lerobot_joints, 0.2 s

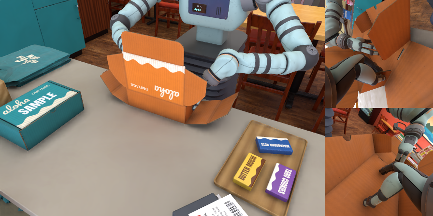R joints 62 31 -58 79 113 -73 -24, 475 -4 814, -12 3 -99, -3 100 3, 81, tips 13 -6 103, 18 89 104, 4 90 105. L joints 46 50 -47 106 77 -62 -25, 508 123 839, 44 8 -89, -4 100 7, 0, tips 13 -33 104, 18 -43 106, 4 -44 104. Torso joints 232. Base. Camera 1192 371 1373, -70 -38 -60, -48 87 1
{"right_j1.pos": 62.2, "right_j2.pos": 31.1, "right_j3.pos": -58.4, "right_j4.pos": 78.5, "right_j5.pos": 113.1, "right_j6.pos": -72.6, "right_j7.pos": -24.1, "right_grip.pos": 100, "right_thumb_x.pos": 13.1, "right_thumb_y.pos": -6.3, "right_thumb_z.pos": 103.0, "right_index_x.pos": 17.5, "right_index_y.pos": 89.0, "right_index_z.pos": 104.2, "right_middle_x.pos": 3.9, "right_middle_y.pos": 89.9, "right_middle_z.pos": 105.2, "left_j1.pos": 46.5, "left_j2.pos": 49.6, "left_j3.pos": -46.9, "left_j4.pos": 106.1, "left_j5.pos": 77.5, "left_j6.pos": -61.8, "left_j7.pos": -25.5, "left_grip.pos": 0, "left_thumb_x.pos": 12.7, "left_thumb_y.pos": -33.2, "left_thumb_z.pos": 103.9, "left_index_x.pos": 18.0, "left_index_y.pos": -43.0, "left_index_z.pos": 105.6, "left_middle_x.pos": 4.1, "left_middle_y.pos": -43.8, "left_middle_z.pos": 103.9, "t1.pos": 232.1, "forward.pos": 0.0, "left.pos": 0.0, "turn_left.pos": 0.0}

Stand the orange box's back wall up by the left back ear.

{"right_j1.pos": 62.7, "right_j2.pos": 30.4, "right_j3.pos": -59.5, "right_j4.pos": 76.9, "right_j5.pos": 112.3, "right_j6.pos": -73.0, "right_j7.pos": -23.1, "right_grip.pos": 85, "right_thumb_x.pos": 15.6, "right_thumb_y.pos": -6.3, "right_thumb_z.pos": 103.0, "right_index_x.pos": 17.5, "right_index_y.pos": 89.2, "right_index_z.pos": 103.7, "right_middle_x.pos": -1.8, "right_middle_y.pos": 82.0, "right_middle_z.pos": 107.2, "left_j1.pos": 46.7, "left_j2.pos": 49.4, "left_j3.pos": -47.1, "left_j4.pos": 105.1, "left_j5.pos": 78.1, "left_j6.pos": -61.8, "left_j7.pos": -26.0, "left_grip.pos": 0, "left_thumb_x.pos": 18.3, "left_thumb_y.pos": -56.2, "left_thumb_z.pos": 92.9, "left_index_x.pos": 15.6, "left_index_y.pos": -25.0, "left_index_z.pos": 96.6, "left_middle_x.pos": 4.2, "left_middle_y.pos": -39.2, "left_middle_z.pos": 101.9, "t1.pos": 231.3, "forward.pos": 0.0, "left.pos": 0.0, "turn_left.pos": 0.0}
